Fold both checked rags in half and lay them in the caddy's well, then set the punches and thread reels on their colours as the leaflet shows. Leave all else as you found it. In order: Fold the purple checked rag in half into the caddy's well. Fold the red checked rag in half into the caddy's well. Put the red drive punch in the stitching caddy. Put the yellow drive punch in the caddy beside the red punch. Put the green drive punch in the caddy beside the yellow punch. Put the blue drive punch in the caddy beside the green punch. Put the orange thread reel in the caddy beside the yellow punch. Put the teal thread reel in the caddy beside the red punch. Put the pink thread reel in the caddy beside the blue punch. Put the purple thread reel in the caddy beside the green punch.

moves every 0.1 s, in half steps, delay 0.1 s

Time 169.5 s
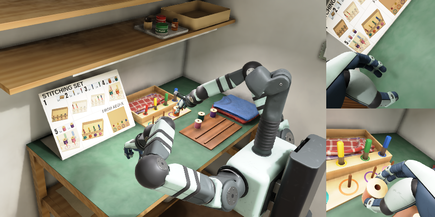C531 R534719612452587513526500596029t512517605i520559605m505560605r491536547e602638560 L490712503500600500574500433040t512486604i520434605m506434605r492466556e507654421

R473490525500522500500t501514497m500493498
R488494513
R498496505503504501500t500509498i499495499m500495499
hold
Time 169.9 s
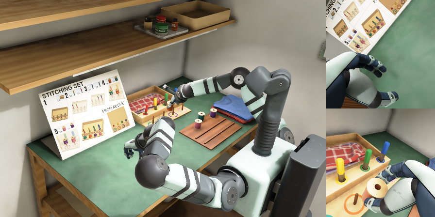C531 R527717618455587520541500591029t513518604i520559605m505560605r491537547e592644558 L490712503500600500574500433040t512486604i520434605m506434605r492466556e507654421

hold
R495502504499498498500
R484504510499498496500
R474510516498500494500
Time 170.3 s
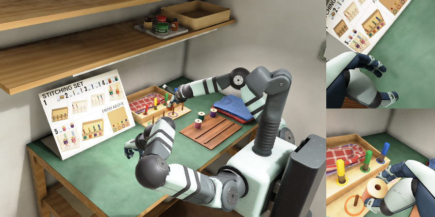C531 R527717619455587521542499591030t512517604i519559605m506560606r491537547e591645558 L491712503500600500574500433040t512486604i520434605m506434605r492466556e507654421

R470516517498500494500
R479522514499500496500
R493526505499500498500
R501532502
